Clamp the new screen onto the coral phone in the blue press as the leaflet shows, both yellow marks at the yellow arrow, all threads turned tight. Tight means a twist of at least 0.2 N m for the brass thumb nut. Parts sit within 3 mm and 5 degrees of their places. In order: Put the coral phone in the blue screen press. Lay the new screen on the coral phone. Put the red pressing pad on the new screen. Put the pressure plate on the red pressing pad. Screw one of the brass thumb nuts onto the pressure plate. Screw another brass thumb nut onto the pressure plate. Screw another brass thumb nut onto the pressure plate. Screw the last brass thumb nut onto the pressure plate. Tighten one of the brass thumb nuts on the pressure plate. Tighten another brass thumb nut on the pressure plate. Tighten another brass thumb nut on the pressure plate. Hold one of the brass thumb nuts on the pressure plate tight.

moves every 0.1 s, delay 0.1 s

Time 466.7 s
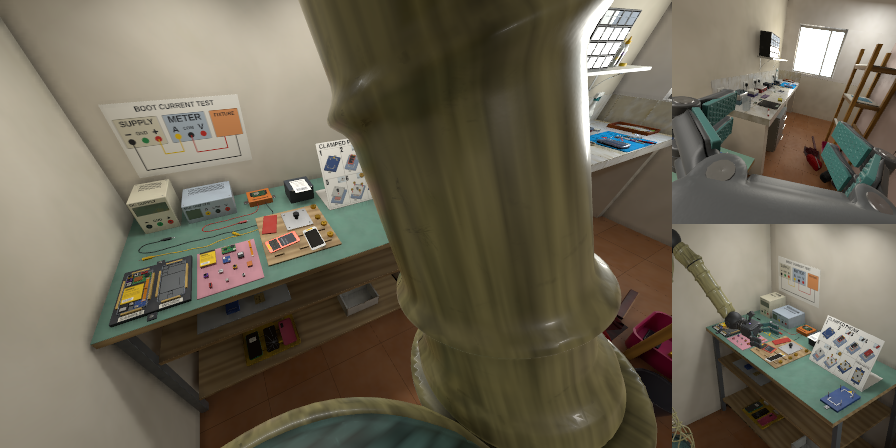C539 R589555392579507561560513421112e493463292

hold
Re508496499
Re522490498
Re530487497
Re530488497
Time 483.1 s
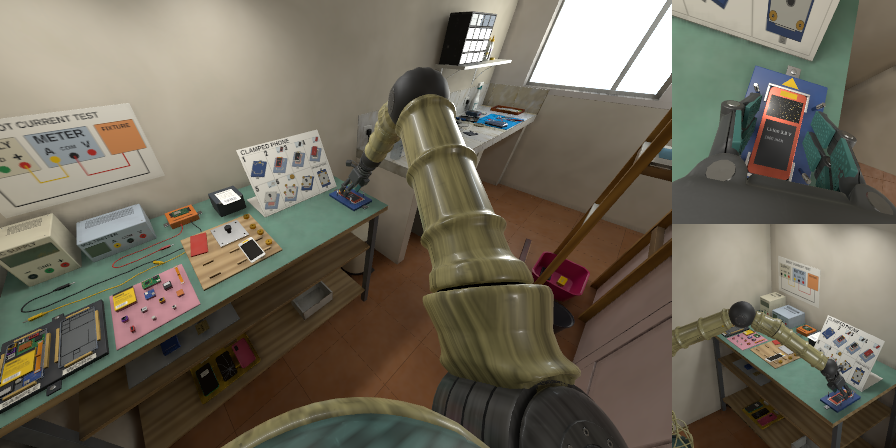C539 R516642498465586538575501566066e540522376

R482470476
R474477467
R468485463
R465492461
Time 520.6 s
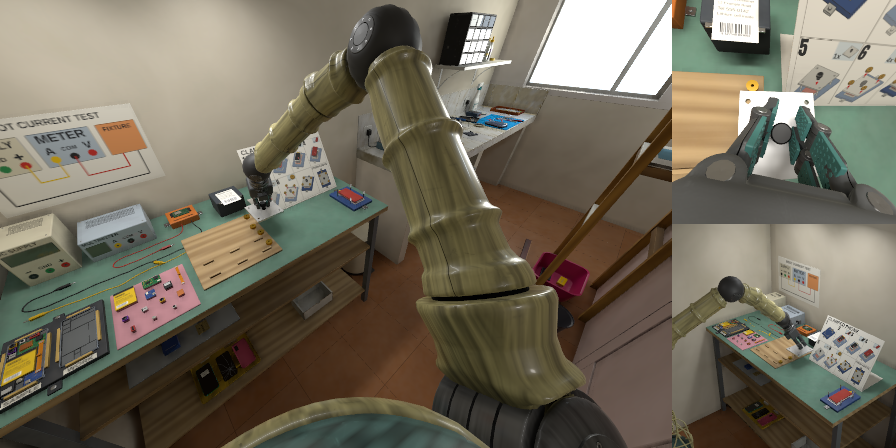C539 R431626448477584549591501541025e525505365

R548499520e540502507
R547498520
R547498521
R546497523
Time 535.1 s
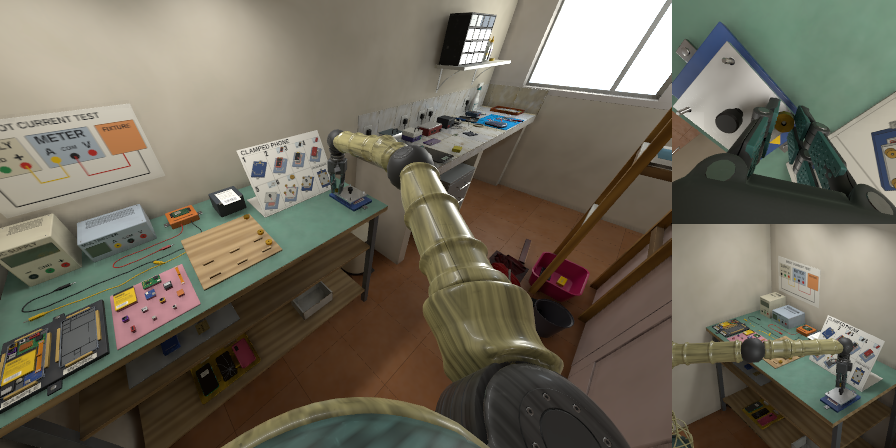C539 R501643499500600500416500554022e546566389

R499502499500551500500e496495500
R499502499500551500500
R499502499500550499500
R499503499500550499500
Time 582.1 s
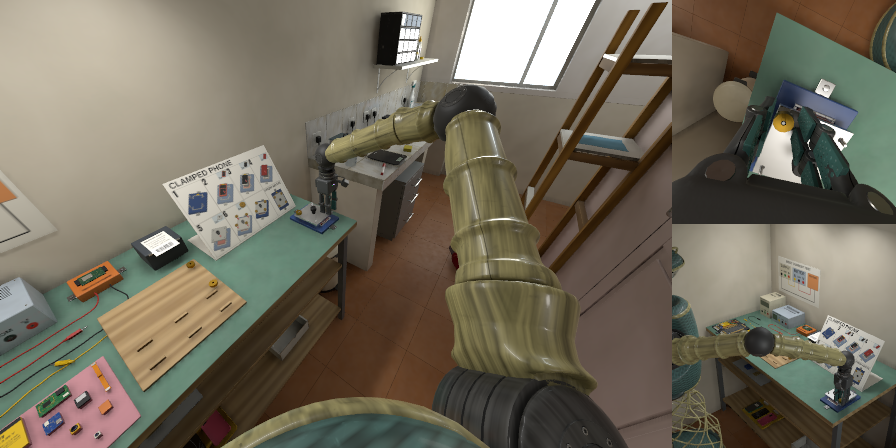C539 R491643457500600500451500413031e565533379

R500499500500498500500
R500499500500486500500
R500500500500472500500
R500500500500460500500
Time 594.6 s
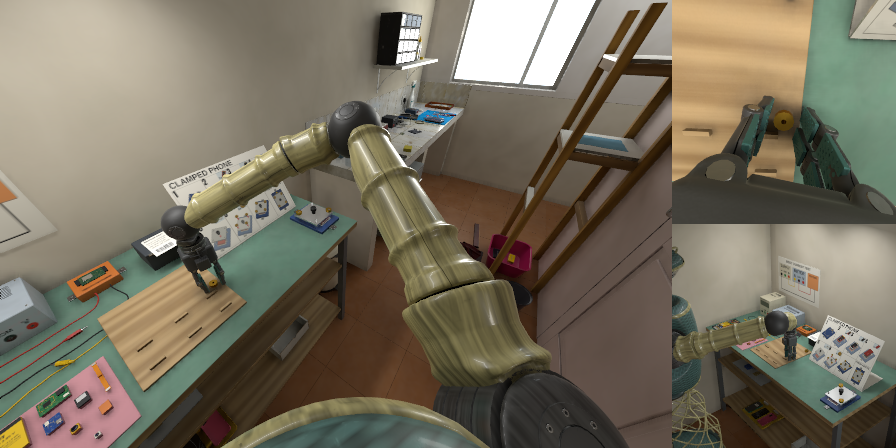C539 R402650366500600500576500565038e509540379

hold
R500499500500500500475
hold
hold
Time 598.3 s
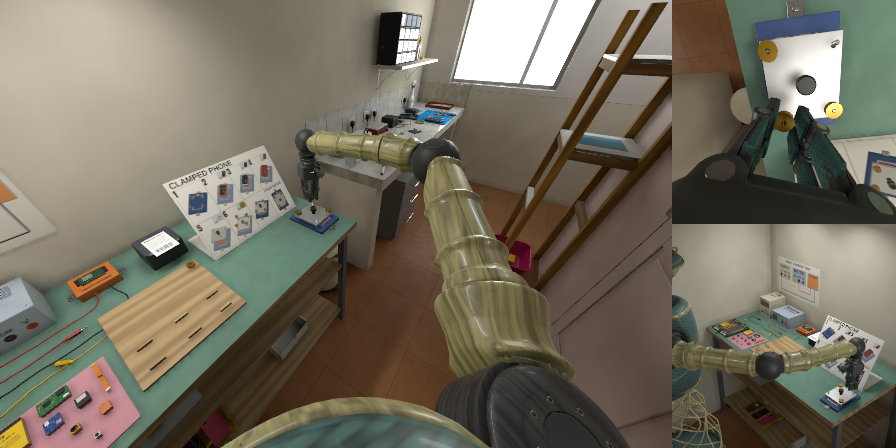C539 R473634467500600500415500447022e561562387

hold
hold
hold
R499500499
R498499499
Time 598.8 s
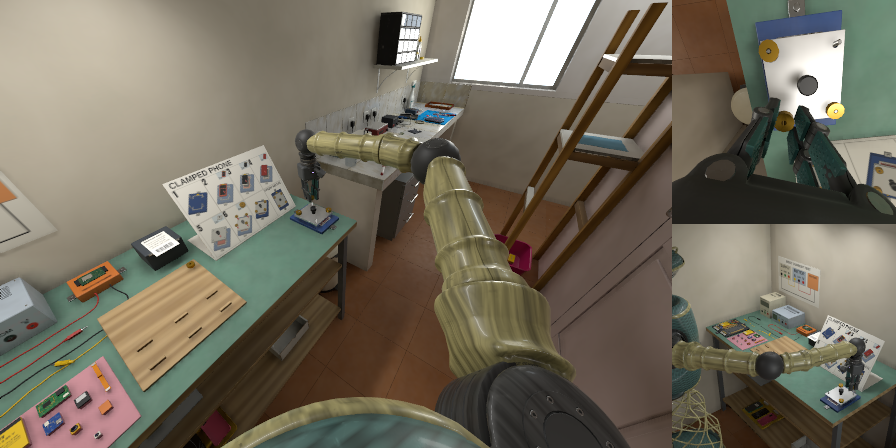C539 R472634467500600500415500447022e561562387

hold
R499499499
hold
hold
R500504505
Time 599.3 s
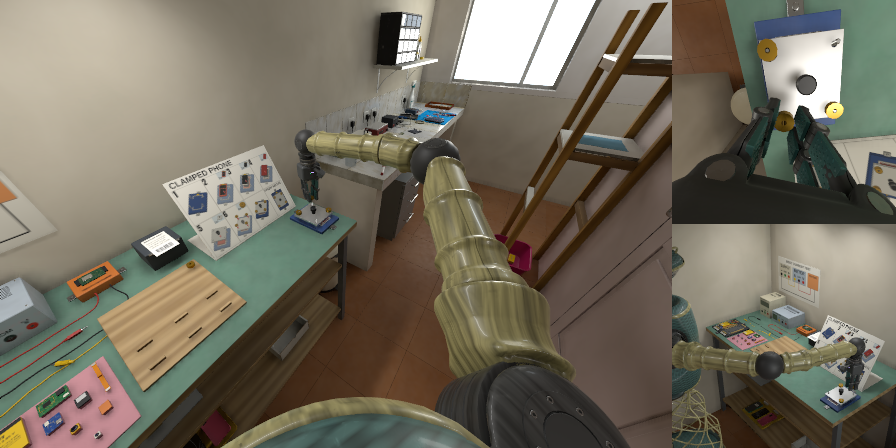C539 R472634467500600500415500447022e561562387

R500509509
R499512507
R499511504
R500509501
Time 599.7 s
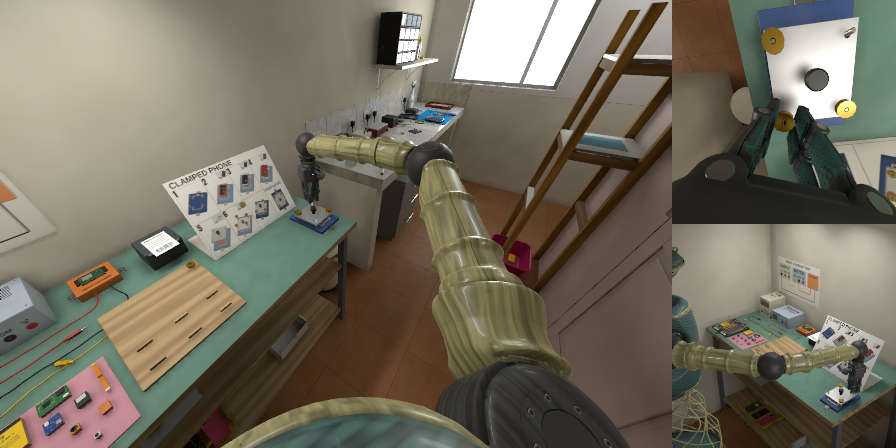C539 R472639470500600500415500447022e558564388

R500507500
hold
hold
hold
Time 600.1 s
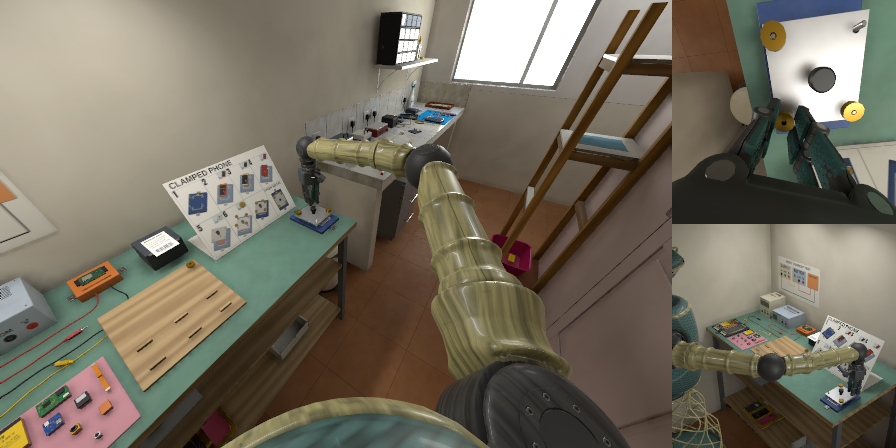C539 R472641470500600500415500447022e558565388

hold
hold
R500502499
R500504499
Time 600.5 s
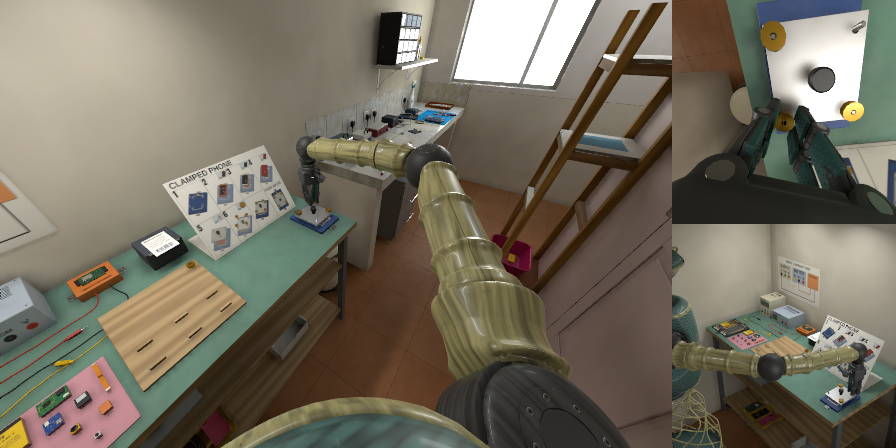C539 R472641470500600500415500447022e558566388

R500505499
R499504500500502501500
R499503500500513500500
R499503500500526500500
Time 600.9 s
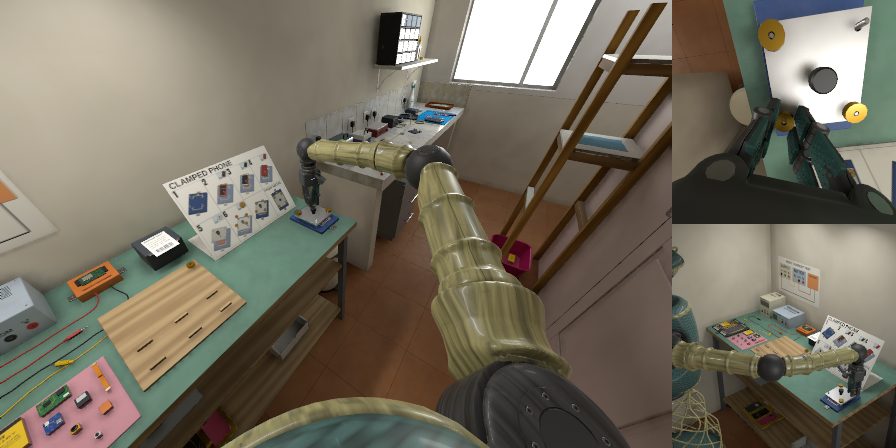C539 R472642471500600500411500454022e557566388

R500503500500538500500
R500503500500546500500
R500503500500549500500
R499503500500550500500
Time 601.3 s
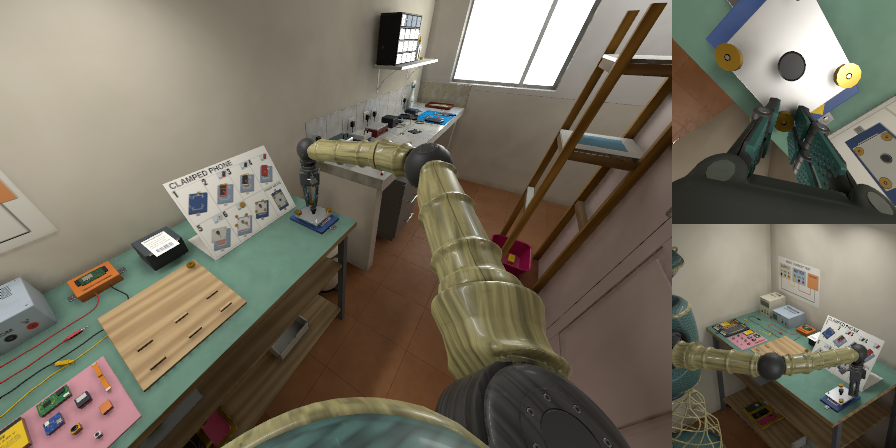C539 R472642471500600500402500518022e557564388

R499503500500550500500
R499503500501550500500
R500503500501551500500
R500503500500550500500
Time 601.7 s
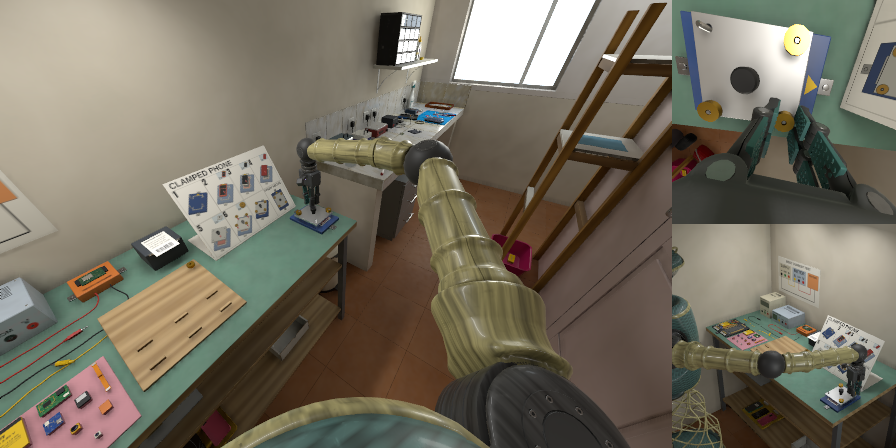C539 R472642471500600500449500586022e557562388

R500503500500550500500
R499503500500550500500
R499503500500550499500
R499503500500549499500
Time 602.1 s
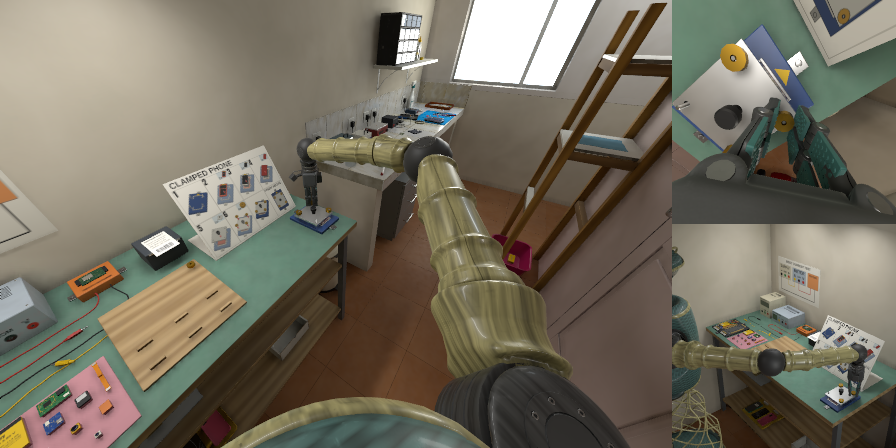C539 R472642471500600500514500599022e555560388

R499503499500549500500
R500503499501550500500
R500503499500551500500
R500503500500550499500e497499500
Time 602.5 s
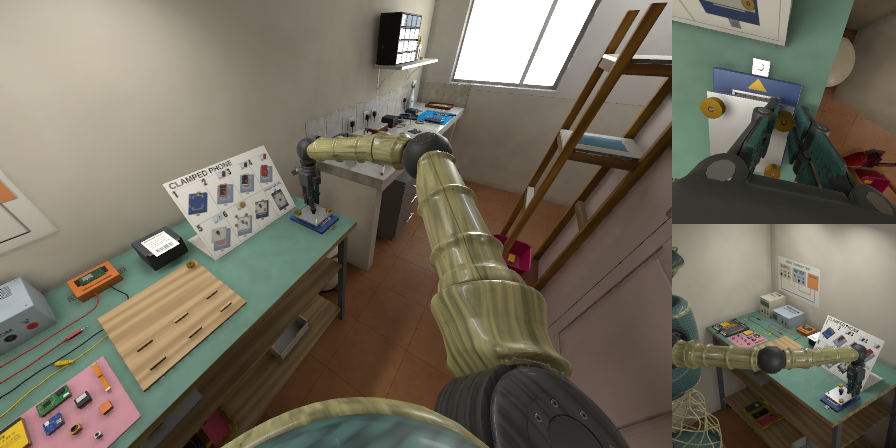C539 R472642471500600500578500563022e555558387

R499503499500550499500
R499503499500551500500
R500503499500552500500
R500503499500553499500
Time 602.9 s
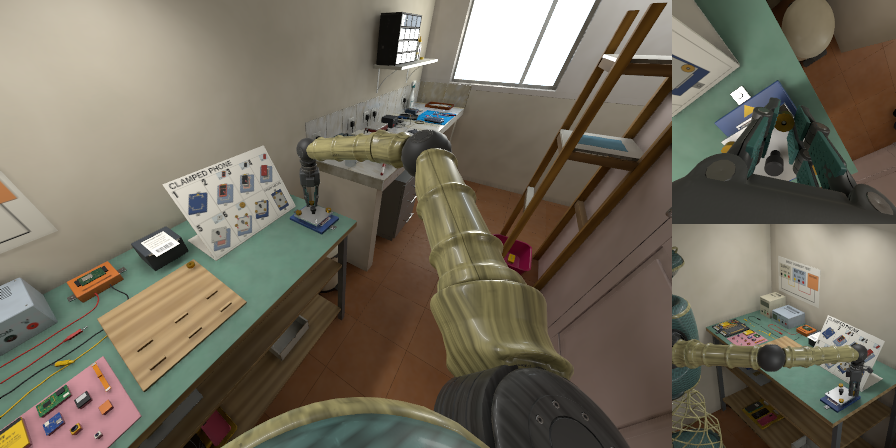C539 R472642471500600500598500480022e554556387

R500503499500553499500
R499503499500552499500
R499503499500552499500
R500503499500553499500
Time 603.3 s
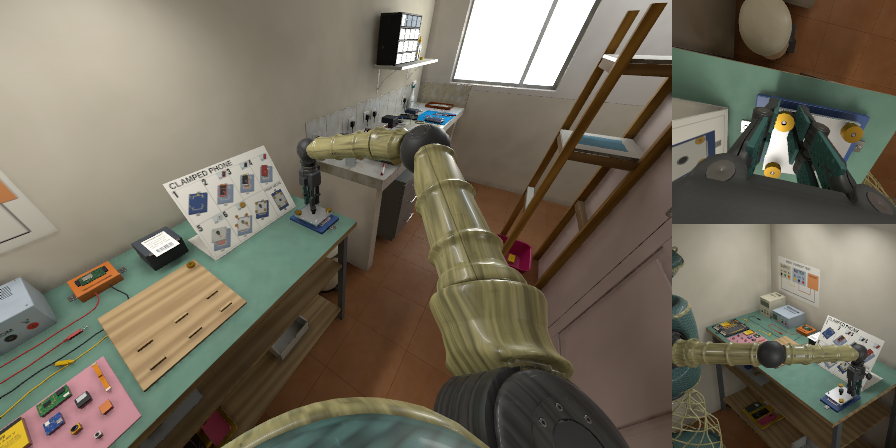C539 R472643471500600500554500416022e552553387

R500503499500553499500
R500503499500552499500
R500503499500549499500
R500503499500542499500
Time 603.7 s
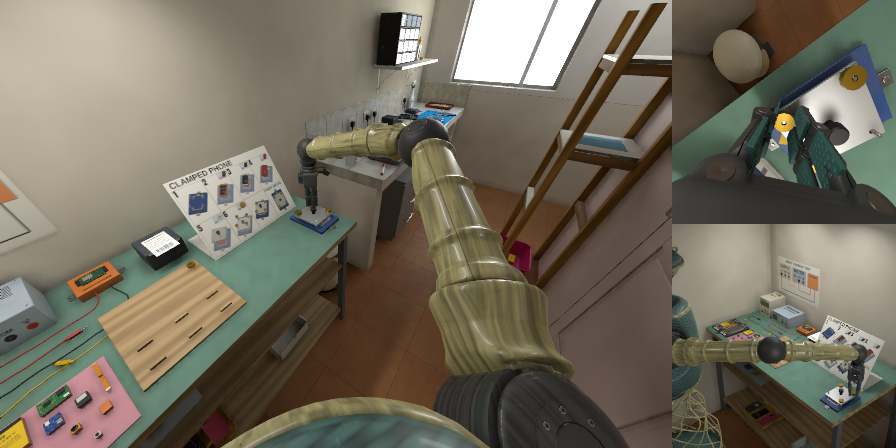C539 R472643471499600500489500401022e550549386

R500503499500531499500
R500503499500516500500
hold
hold
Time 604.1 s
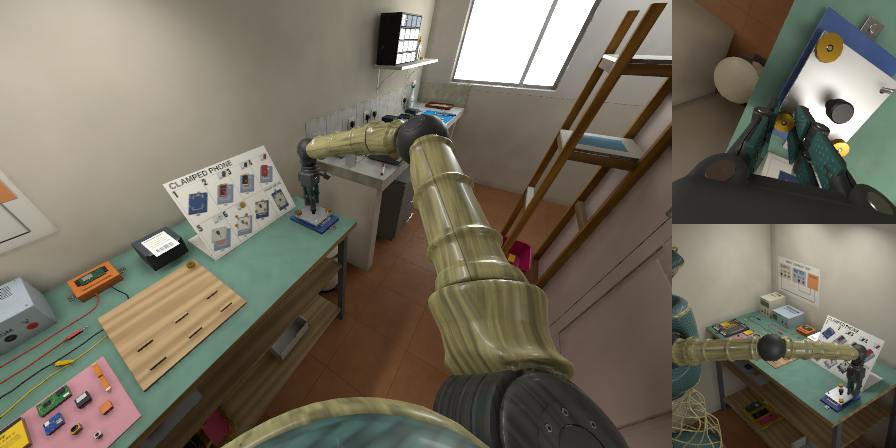C539 R472642471499600500462500408022e549548386

R500500500
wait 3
R500500500500500500510
R500500500500500500509
hold
R499499499
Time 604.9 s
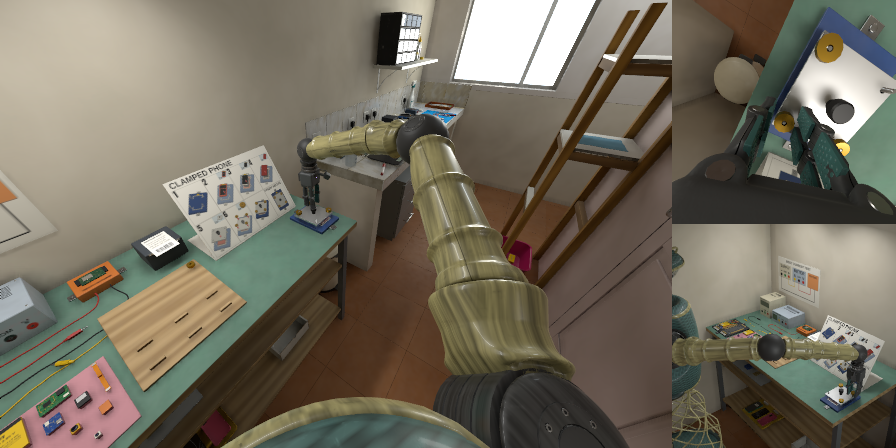C539 R473643471499600500462500408031e549548386

R499499499500498500500
R499501499500487499500
R500503499500474499500
R500502499500461500500
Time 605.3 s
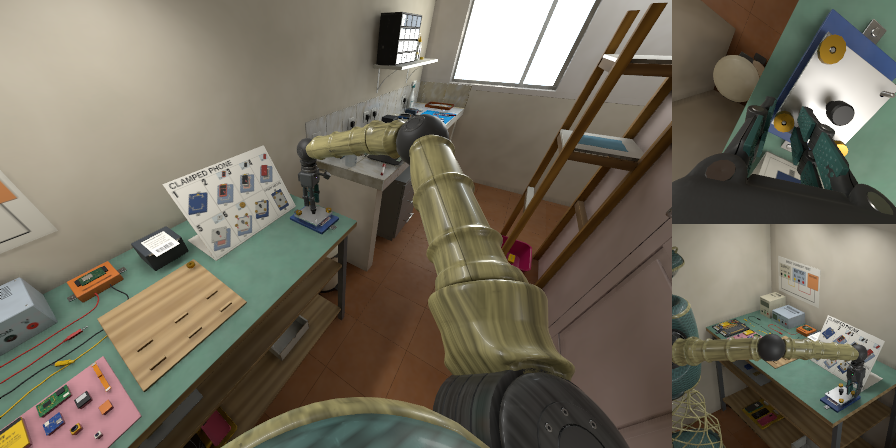C539 R472643470500600500475500403031e549549386

R500499500500452501500
R499499500500449500500
R499500499500449500500
R499499499500449500500
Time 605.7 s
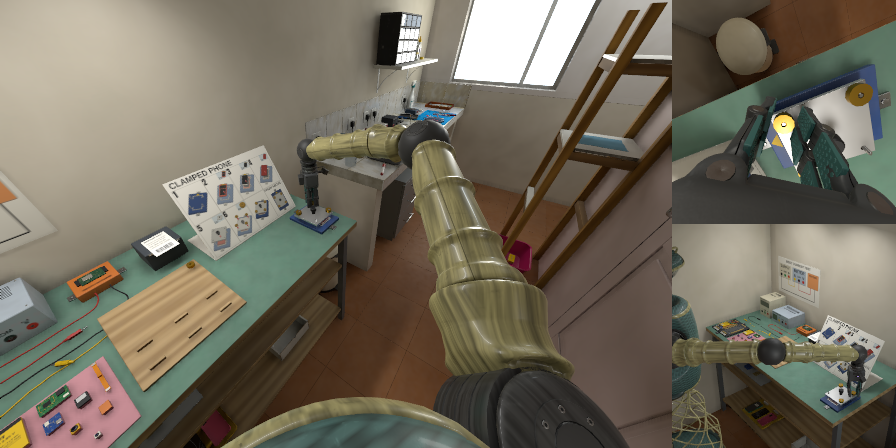C539 R472643470500600500555500416031e552552386

R500499499500449500500
R500499499499448500500
R499500500499448500500
R499499500500449500500
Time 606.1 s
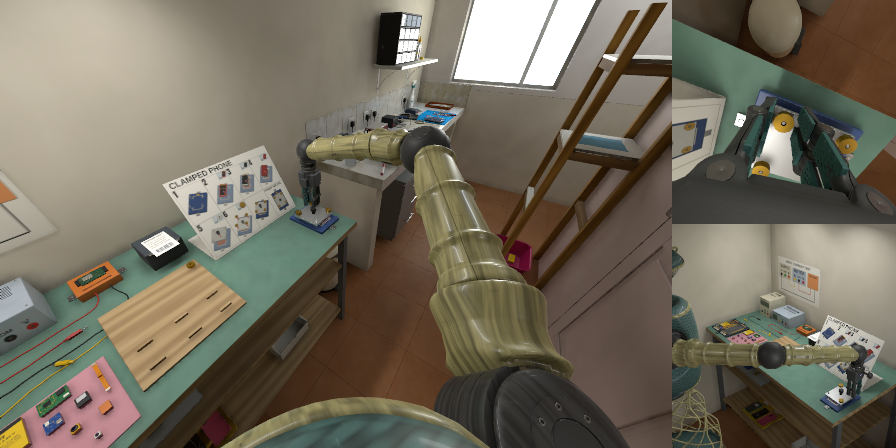C539 R472643470500600499595500470031e553556387

R500499499500448500500
R500500499500448500500
R499500500500448501500
R500499500500450500500
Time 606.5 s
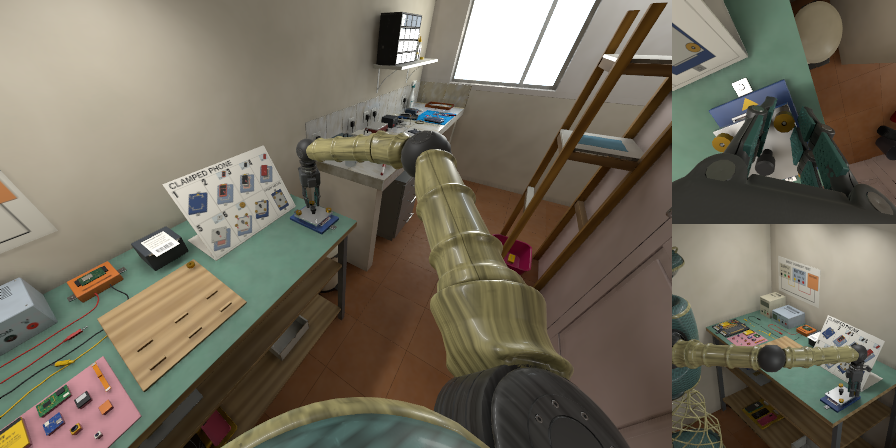C539 R472643470500600500583500556031e555558387

R500499499500450500500
R500499499500450500500
R500499500500451500500
R499499500499451500500
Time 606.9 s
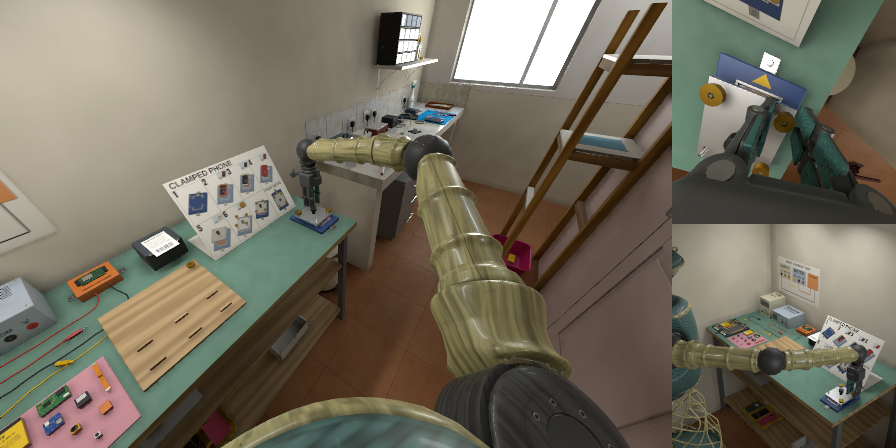C539 R473643470500600500521500598031e556560388

R499499499499450500500
R499499499500450500500
R500500499500451500500
R500500499500451500500
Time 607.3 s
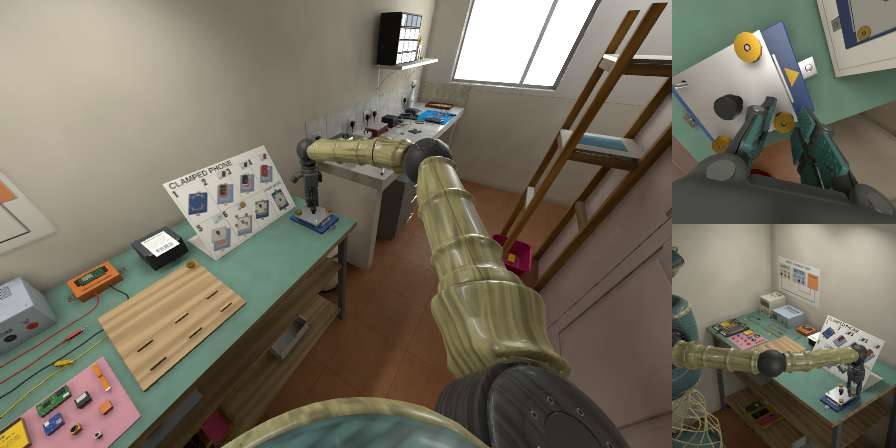C539 R472643470500600500456500590031e557563388

R500500500500451500500
R499498500500451500500
R499498500500451500500
R500499499500451500500
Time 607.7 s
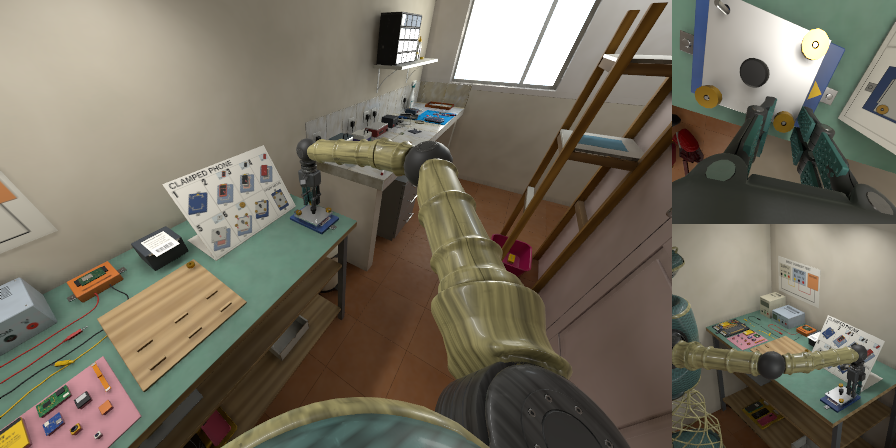C539 R472643470500600500407500536031e557564388

R500500499499450500500
R500500499499454500500
R500500500500461500500
R500499500501471500500
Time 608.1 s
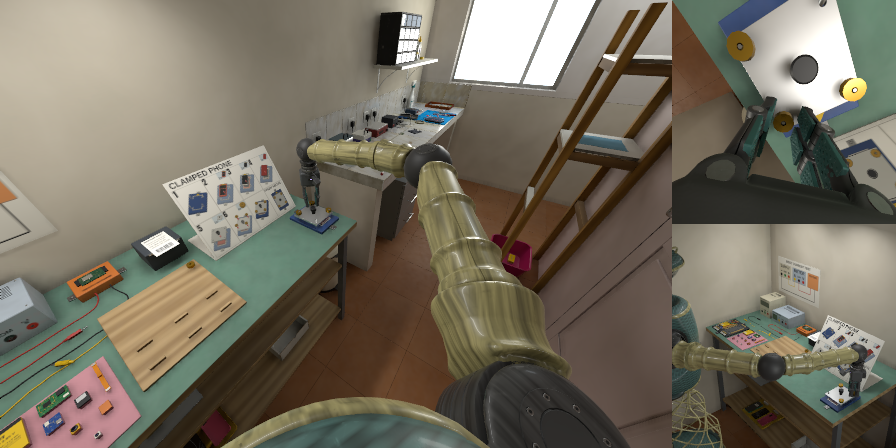C539 R472643470500600500406500465031e558566388

R499499499500486500500
R499499499
R499499500500500500500
R500499500500500500482
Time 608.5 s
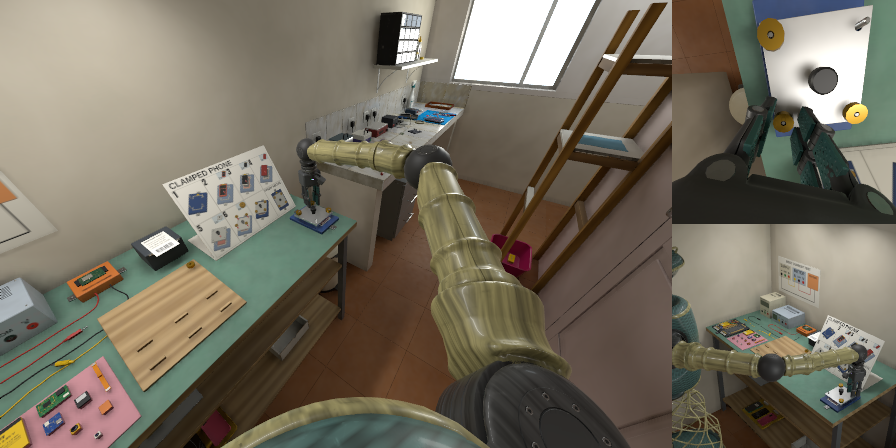C539 R472643470500600500415500448031e558566388

hold
hold
hold
R499499499500505500500
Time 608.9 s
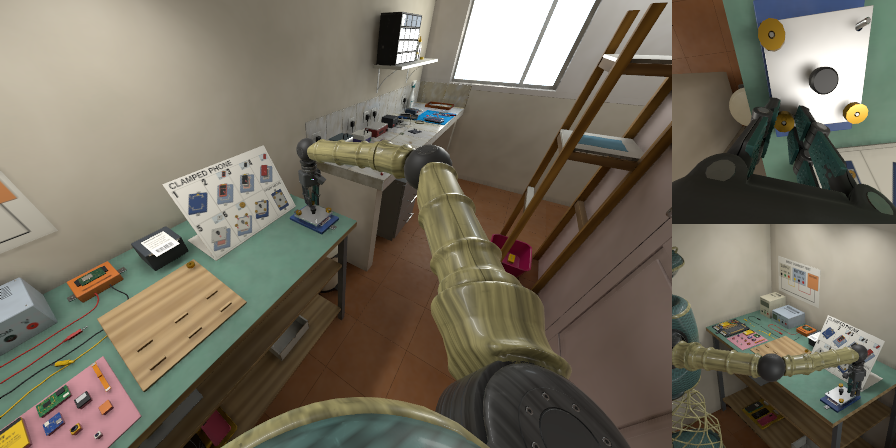C539 R472643470500600500415500448022e558566388

R499499499501518500500
R499499499501531500500
R499500499500542500500e496488499
R499500499500548500500e491476498
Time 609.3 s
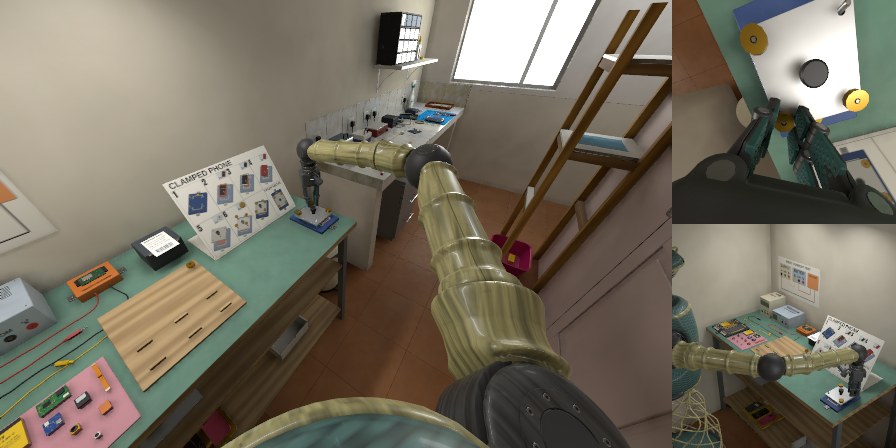C539 R472643470500600500402500480022e557563388

R499500499500550500500
R499500499500550499500
R500500499500551499500
R500500499500550499500
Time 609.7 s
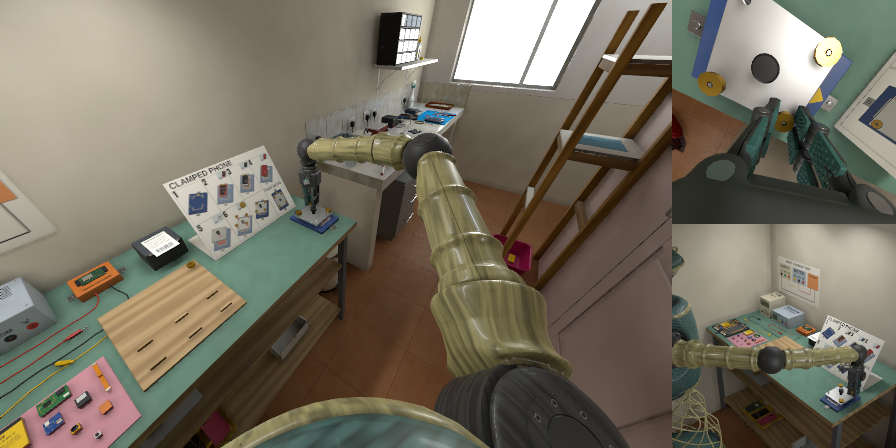C539 R472643470499600500416500554022e555557387

R499500499500550499500
R499500499500550499500
R499500499500551500500e494490499
R499500499500551500500
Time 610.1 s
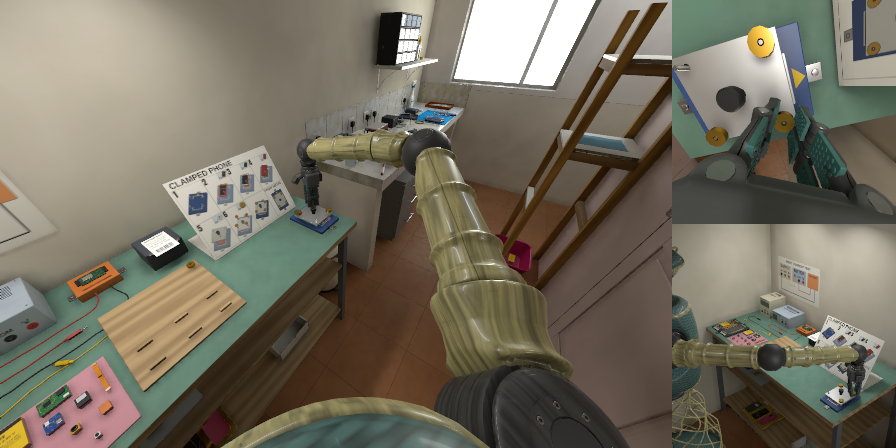C539 R472643470500600500488500599022e553554387

R499500499500550499500
R499500499500551499500
R499500499500551500500
R500500499500551500500
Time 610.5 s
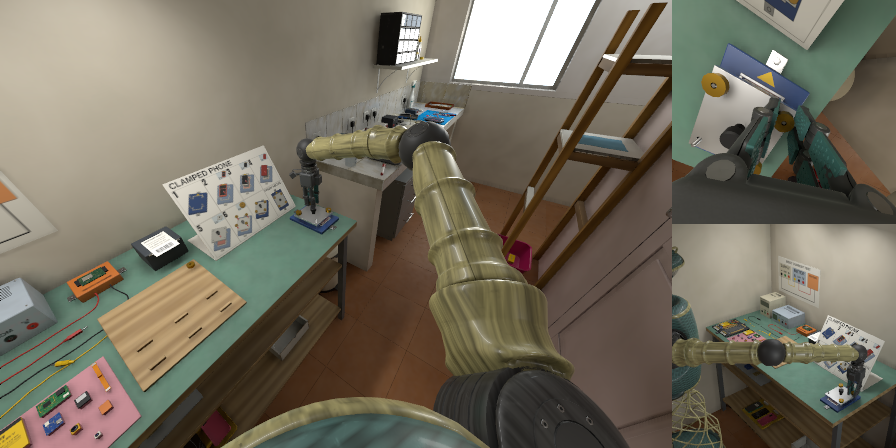C539 R472643470500600500553500585022e551551386

R500500499500551499500
R499500499500551499500
R499500499500550499500
R499500499501550499500
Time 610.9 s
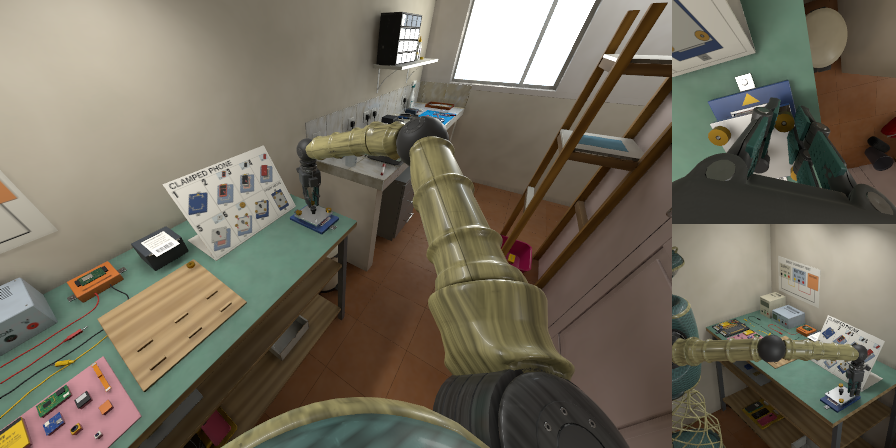C539 R472643471500600500599500513022e548548386

R500500499501549499500
R500500499500547499500
R500500499500546499500
R500500499500549499500
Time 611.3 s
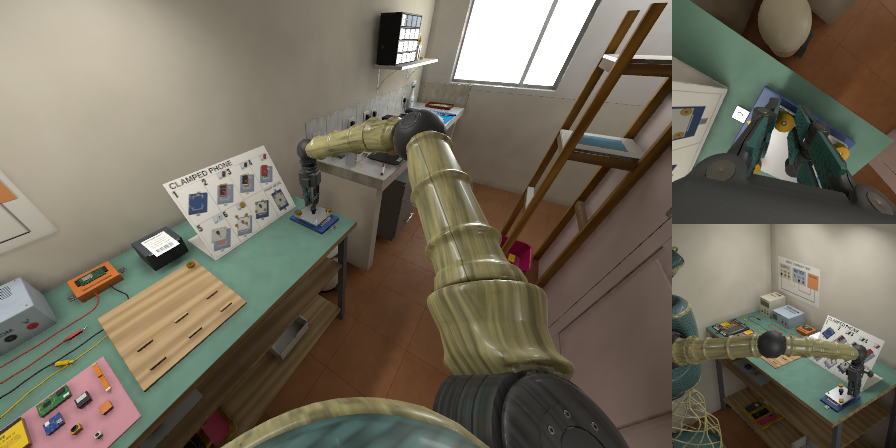C539 R472643471500600500587500451022e546544385

R499500499500552499500
R499500499500553499500
R500500499500552499500
R500500499500553499500
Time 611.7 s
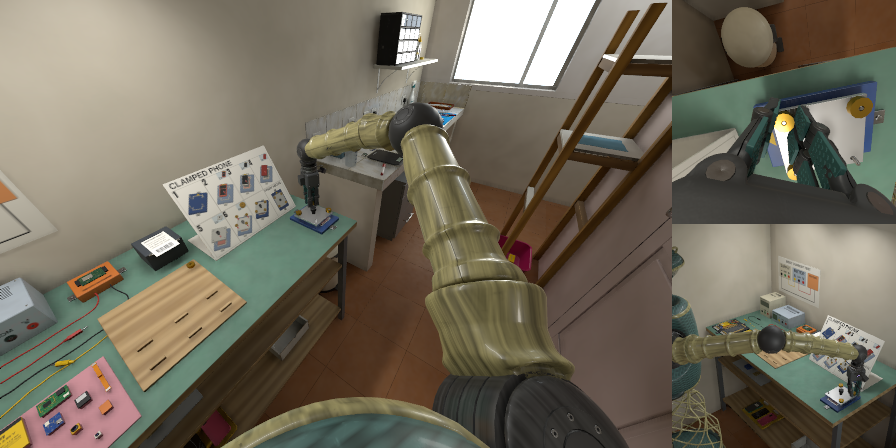C539 R472643471499600500516500401022e542540384

R500500499500551499500
R500500499500544499500
R500500499500534500500
R500500499500519500500
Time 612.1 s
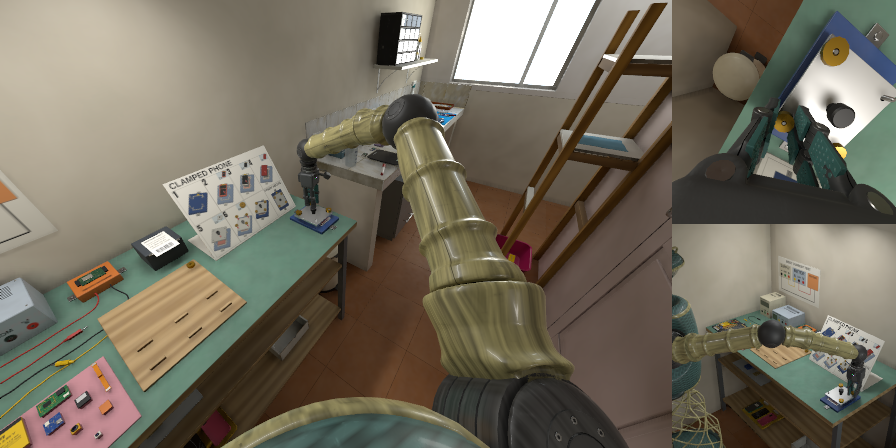C539 R472643471499600500456500410022e538536382

hold
hold
R500500499500500499510
R500500499500500499509
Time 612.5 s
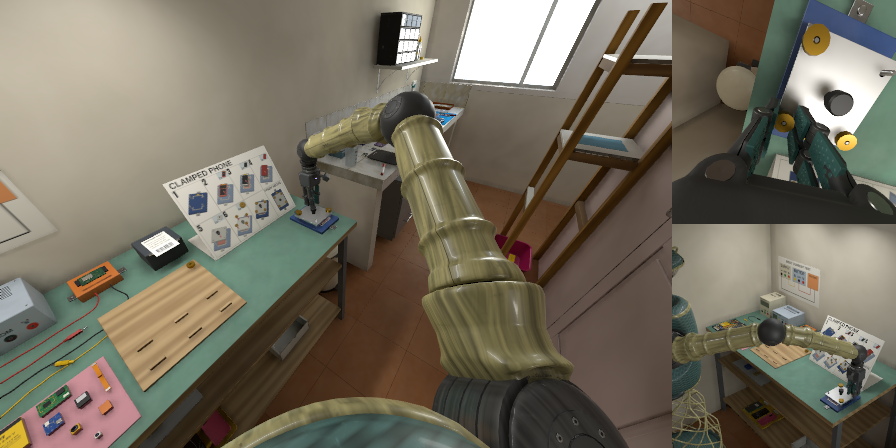C539 R472643470499600500447500415022e537536382

hold
hold
R499499500500497500500
R499499500500486500500
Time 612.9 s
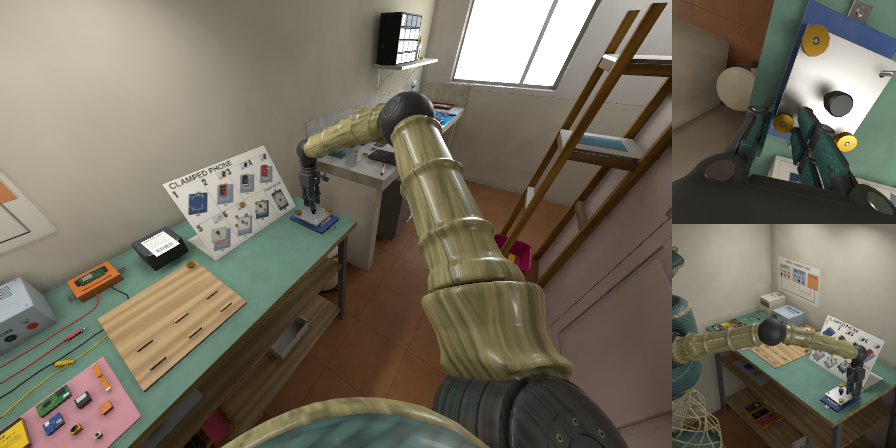C539 R472643470500600500449500414031e537536382

R500500500500474500500
R500500500500461500500
R500499499500452500500
R500499499499449501500
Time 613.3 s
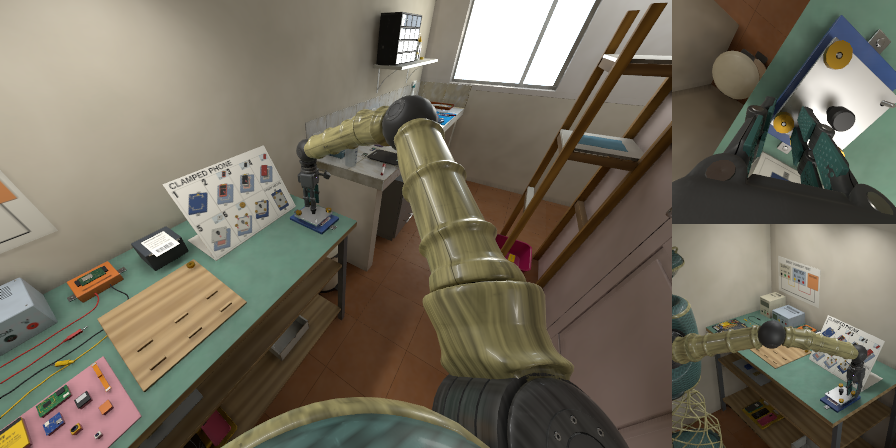C539 R472643470500600500492500400031e541539383

R499499499499447500500
R499500500500448500500
R500500500500448500500
R500500499500448501500
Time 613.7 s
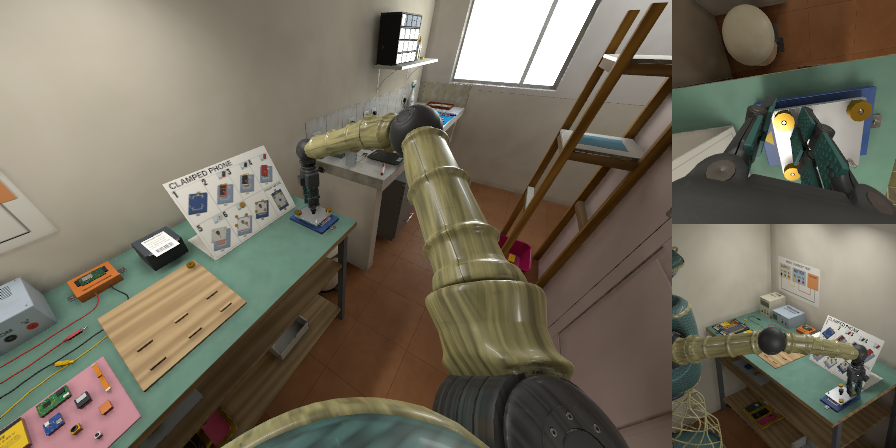C539 R472643470500600500566499425031e546545385

R500499500500448501500
R500499500500448500500
R499500499500448500500
R499500499500448500500
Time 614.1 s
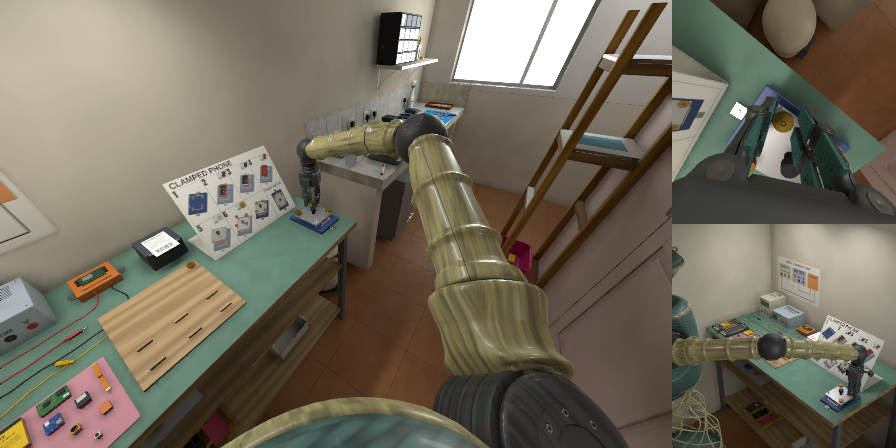C539 R472643470500600500600500496031e549549386

R500499500500448500500
R500499500500448500500e504506501
R499500499500448500500
R499499499499448500500
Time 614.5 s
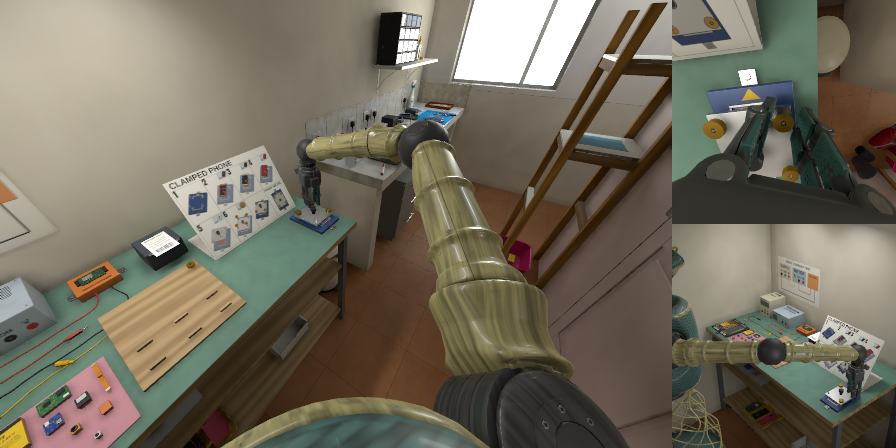C539 R472643470500600500565500576031e552552386

R500499499499450500500
R500500500500451500500
R500500500500450500500
R499499499500450500500
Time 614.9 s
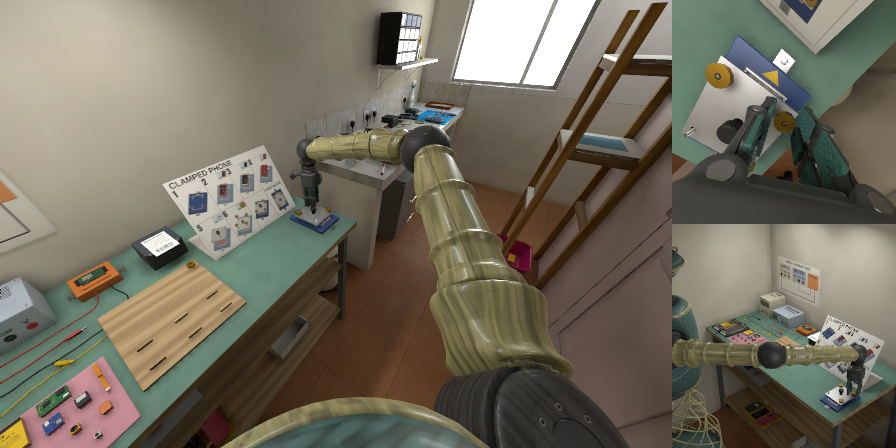C539 R472643470500600500503500600031e553555387

R499499499500451500500
R500500499500450500500
R500500500499450500500
R500500500499451500500
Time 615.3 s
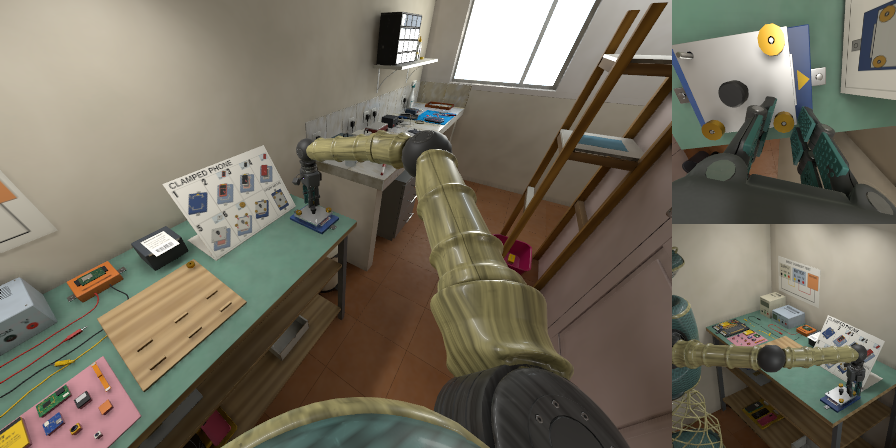C539 R472643470500600500433500574031e555558387

R499499499500451500500
R499499499500450500500
R500499500500450500500
R500500500500454500500
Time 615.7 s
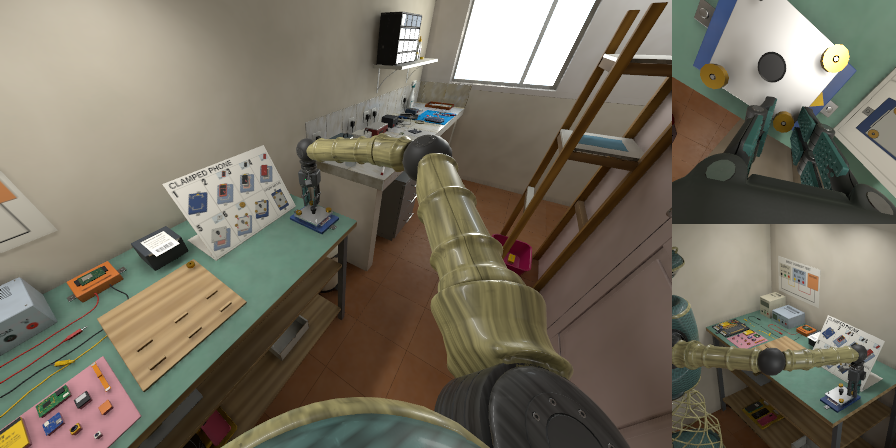C539 R472643471500600500400500497031e556561388

R499500499500462500500
R499499499500473500500
R499499499500487500500
hold
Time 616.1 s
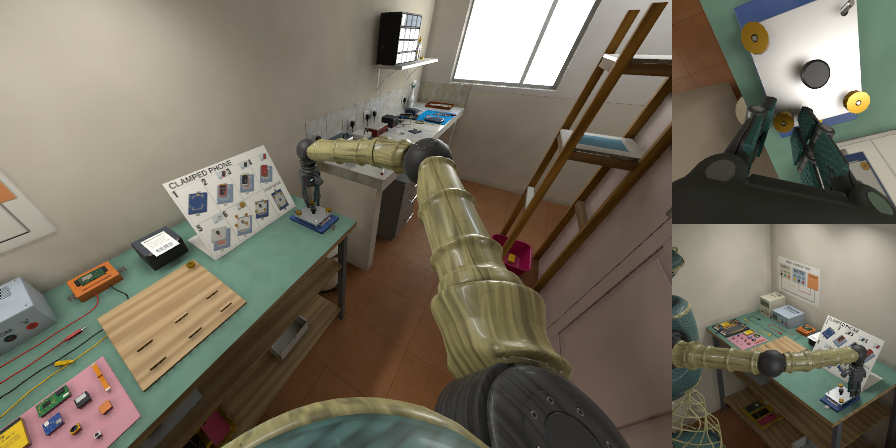C539 R472643470500600500409500458031e556562388

hold
R500500500500501500482
hold
hold
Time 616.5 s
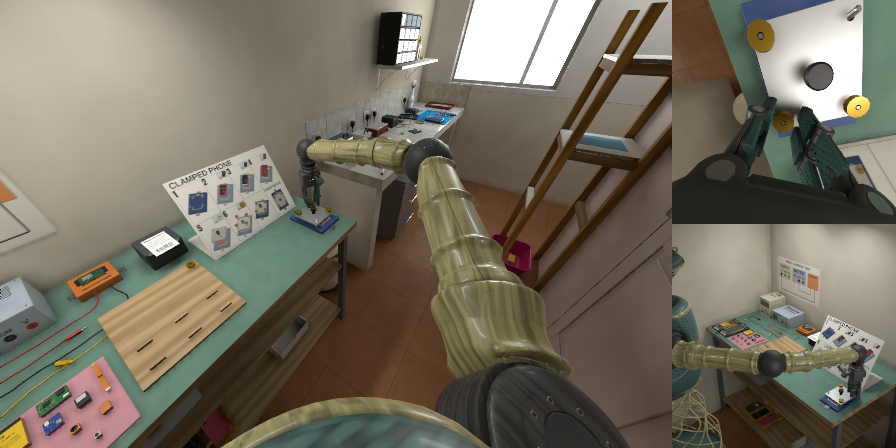C539 R472643470500600500409500458023e556562388

hold
R500499499500506500500
R500499499500519500500
R500499499500532500500
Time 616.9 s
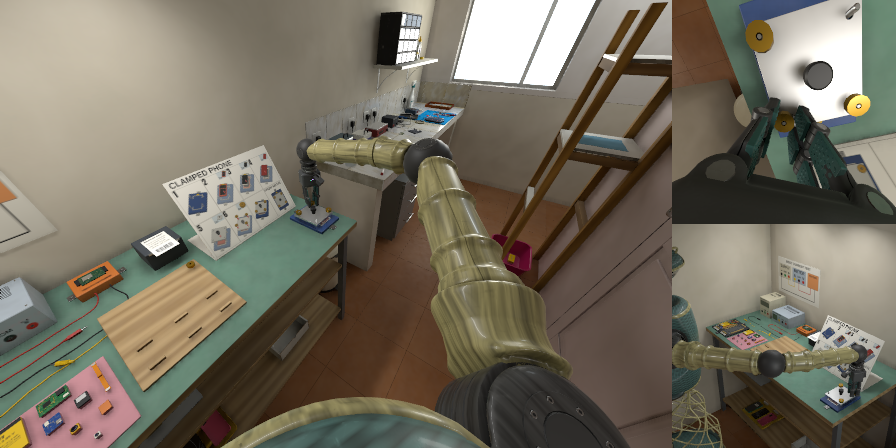C539 R472643470500600500406500465023e556562388

R499499499500543500500
R499499499500548500500
R499499499500550500500
R500499499500551500500
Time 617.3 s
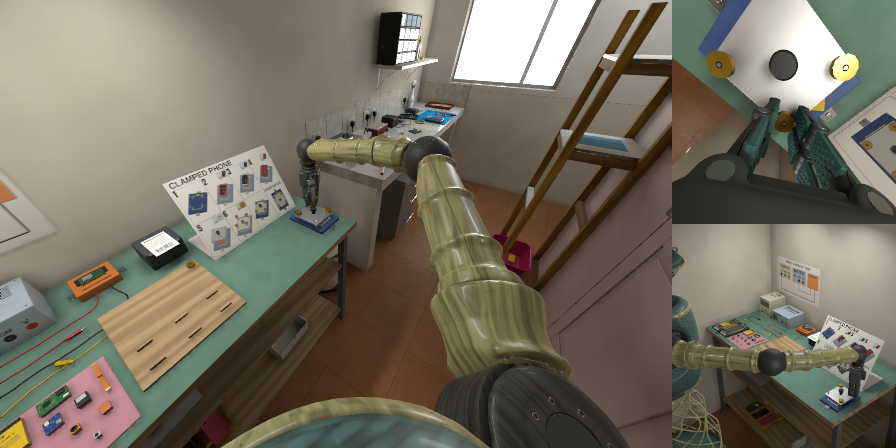C539 R472643470500600500405500530022e555560387

R500499499500551500500
R500499499501551500500
R499499499501551500500
R499499499500551500500e495490499
